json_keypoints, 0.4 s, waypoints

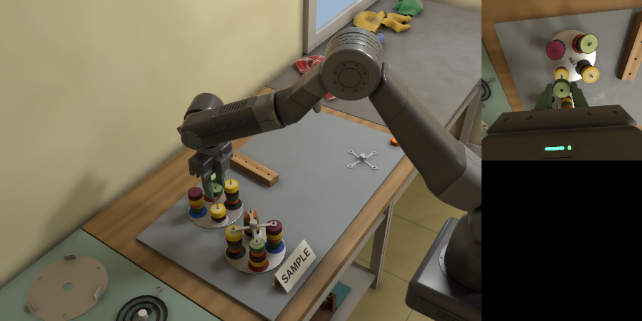R 662 184 129, 0 0 -100, 0 -100 0, 35. Base. Camera -3 862 983, 50 -59 -63, -79 -60 -6
{"arm": {"points": [661.8, 184.3, 248.7, 661.8, 211.6, 128.7, 661.8, 156.4, 128.8]}, "base": [0.0, 0.0, 0.000]}

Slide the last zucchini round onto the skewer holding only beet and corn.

{"arm": {"points": [662.6, 184.0, 236.7, 662.6, 210.6, 116.6, 662.6, 156.8, 116.7]}}
